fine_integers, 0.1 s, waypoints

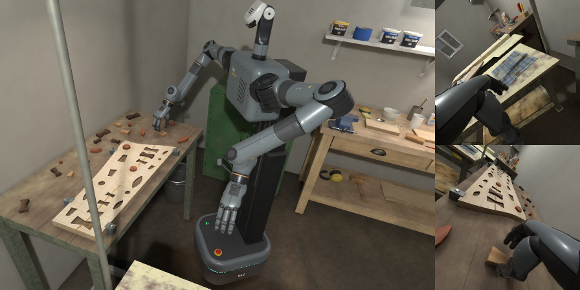R 409 -367 891, 0 0 -100, 85 53 0, 43, tips 17 17 123, 26 76 125, 6 76 124, -13 40 67. L 321 456 985, 0 0 -100, -60 -80 0, 96, tips 17 13 122, 29 -106 123, 6 -107 125, -18 -107 121. Base. Camera 644 1066 1725, -33 -77 -54, -94 33 11
40940,-36725,89144,15200,27487,80,4290,1671,1690,12347,2622,7634,12471,560,7628,12435,-1313,4047,6654,32093,45577,98483,-29772,9944,-60,9600,1686,1263,12196,2906,-10597,12349,560,-10689,12459,-1799,-10703,12099,0,0,0

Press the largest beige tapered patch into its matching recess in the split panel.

40995,-36746,88540,15302,27492,21,4260,1664,1720,12344,2626,7579,12459,560,7611,12430,-1321,4046,6664,32265,45561,98447,-29753,9968,-90,9600,1685,1263,12196,2906,-10596,12349,560,-10688,12460,-1799,-10704,12098,-83,-1,2
